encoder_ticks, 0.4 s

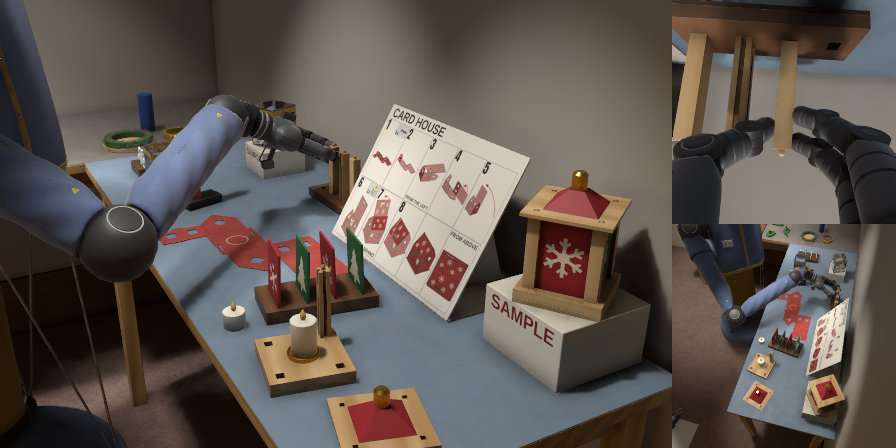R joints 61 -3 -82 105 -28 -61 -3, 625 507 121, 56 69 -47, -78 63 0, 13, tips 0 -19 176, 15 17 178, -15 17 178. Torso joints 611. Base. Camera 1301 -1001 644, -37 84 -39, 92 40 -1
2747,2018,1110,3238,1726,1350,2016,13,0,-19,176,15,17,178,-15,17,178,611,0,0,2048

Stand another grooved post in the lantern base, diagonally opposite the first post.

2721,2007,1208,3279,1568,1312,2078,0,0,-8,173,15,9,175,-15,9,175,610,0,0,2048
